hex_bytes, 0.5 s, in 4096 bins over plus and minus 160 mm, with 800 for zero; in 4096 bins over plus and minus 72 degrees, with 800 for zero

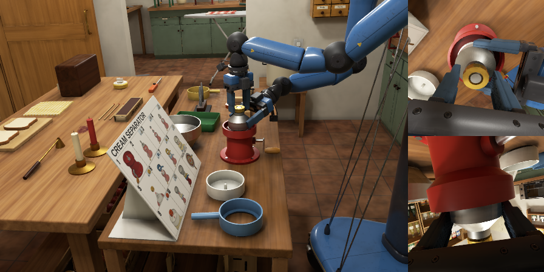R 105 521 1242, -76 34 -56, 60 0 -80, 80. L 98 470 1238, 0 100 0, 87 0 49, 51. Base. Camera 664, -2 42 91, 100 6 0

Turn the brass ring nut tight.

8008008008008008004158018067FE801800805FFF800800800
